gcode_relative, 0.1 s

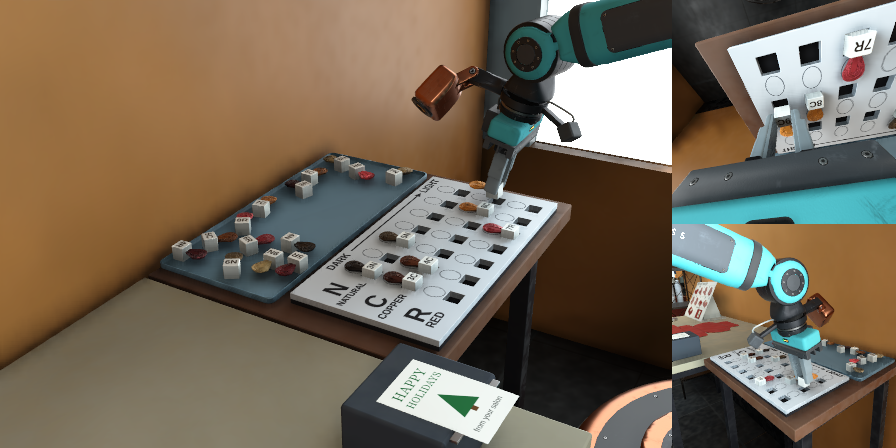R 432 -189 49, 23 -8 -97, 33 94 0, 21. Base. Camera 408 996 589, 21 -86 -46, -98 -22 -3

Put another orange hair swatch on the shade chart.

G91 G1 X0.0 Y0.0 Z0.0 A0.0 B0.0 C0.0 S11.0
